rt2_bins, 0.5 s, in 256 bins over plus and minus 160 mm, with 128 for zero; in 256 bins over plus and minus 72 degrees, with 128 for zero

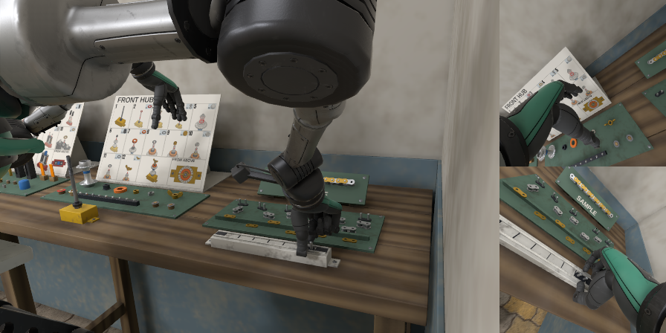R 405 -404 21, 0 -1 -100, 100 0 0, 13, tips 18 27 106, 18 64 107, 6 45 63, -10 42 56, -22 42 51. L 589 24 223, 0 0 -100, -100 0 0, 96, tips 15 12 123, 21 -106 124, 4 -106 125, -13 -107 122, -28 -104 102. Base. Camera -210 -598 370, 86 43 -28, 43 -90 -6

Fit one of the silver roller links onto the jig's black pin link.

0 137 127 145 128 128 128 228 128 130 128 128 128 129 128 127 136 128 126 135 128 126 134 128 128 128 128 128 128 0 128 128 128 128 128 128 128 128 128 128 128 128 128 128 128 128 128 128
